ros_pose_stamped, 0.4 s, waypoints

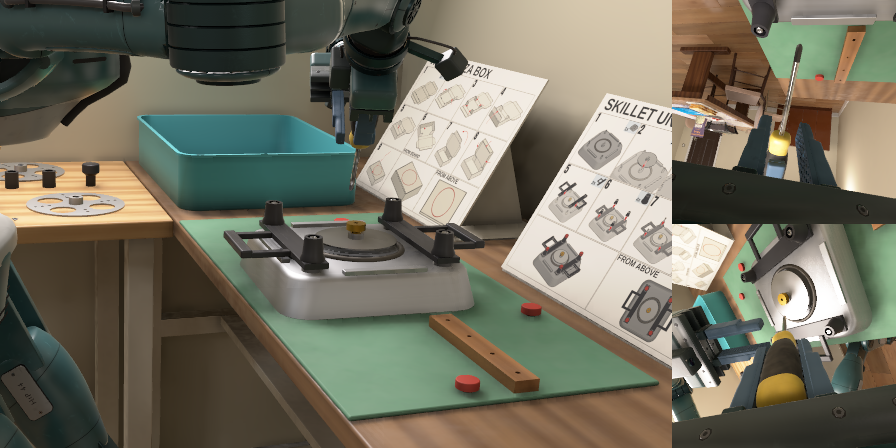R 439 -19 1053, 1 69 -73, 0 -73 -69, 29. L 438 56 1028, 0 -79 -61, 100 -3 4, 26. Base. Camera 318 -1206 1241, 8 96 -25, 100 -7 6
right_pose: {position: {x: 0.4393, y: -0.0185, z: 1.0528}, orientation: {x: -0.929, y: 0.004, z: -0.003, w: 0.370}}
right_gripper: {position: 0.0289}
left_pose: {position: {x: 0.4381, y: 0.0557, z: 1.0284}, orientation: {x: 0.651, y: 0.617, z: -0.304, w: 0.321}}
left_gripper: {position: 0.0260}
base: {forward: 0.0000, left: 0.0000, turn_left: 0.000}

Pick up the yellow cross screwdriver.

right_pose: {position: {x: 0.4392, y: -0.0187, z: 1.0530}, orientation: {x: -0.929, y: 0.004, z: -0.003, w: 0.371}}
right_gripper: {position: 0.0001}
left_pose: {position: {x: 0.4289, y: 0.1225, z: 1.0308}, orientation: {x: 0.802, y: 0.498, z: -0.174, w: 0.279}}
left_gripper: {position: 0.0693}
